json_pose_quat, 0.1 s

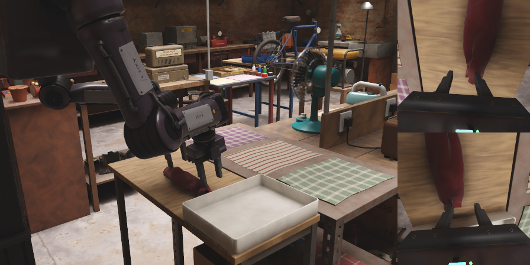R 452 -91 56, 17 -1 -99, 99 -1 17, 48. L 454 95 55, 17 0 -98, -98 1 -17, 48. Base. Camera -176 -902 526, 56 77 -30, 80 -59 -3
{"right": {"position": [0.452, -0.091, 0.056], "rotation": [0.062, 0.708, 0.701, 0.057], "gripper": 0.048}, "left": {"position": [0.454, 0.095, 0.055], "rotation": [0.061, -0.701, 0.708, -0.062], "gripper": 0.048}, "base": [0.000, 0.000, 0.000]}

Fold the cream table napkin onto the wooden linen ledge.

{"right": {"position": [0.457, -0.091, 0.066], "rotation": [0.090, 0.705, 0.698, 0.083]}, "left": {"position": [0.459, 0.095, 0.066], "rotation": [0.087, -0.698, 0.705, -0.090]}}
